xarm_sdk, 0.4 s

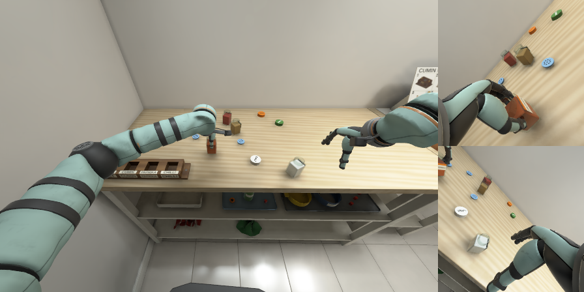R 490 -317 178, 0 0 -100, 100 0 0, 81, tips 13 -10 103, 18 89 104, 3 90 105. L 633 70 77, 0 0 -100, -100 -6 0, 38, tips 13 -14 105, 18 -64 105, 3 -65 105. Base. Camera 160 4 496, 73 5 -68, 6 -100 -1
right.set_servo_cartesian([489.7, -316.5, 178.1, -179.8, -0.1, 90.0])
right.set_gripper_position(850)
right.move_thumb(12.6, -10.4, 103.3)
right.move_index(17.8, 89.0, 104.3)
right.move_middle(3.4, 89.6, 105.3)
left.set_servo_cartesian([632.5, 70.2, 77.5, -180.0, -0.2, -86.8])
left.set_gripper_position(399)
left.move_thumb(13.3, -13.8, 104.7)
left.move_index(18.4, -63.9, 105.4)
left.move_middle(3.2, -64.5, 105.4)
base.move(0.0, 0.0, 0.0)

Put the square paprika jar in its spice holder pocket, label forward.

right.set_servo_cartesian([489.0, -316.2, 178.5, -179.9, 0.0, 90.0])
right.move_thumb(12.6, -10.3, 103.3)
left.set_servo_cartesian([604.9, 126.5, 116.2, -179.9, -0.2, -108.5])
left.set_gripper_position(246)
left.move_thumb(16.2, -47.7, 93.5)
left.move_index(17.4, -41.3, 99.3)
left.move_middle(3.6, -51.8, 101.2)
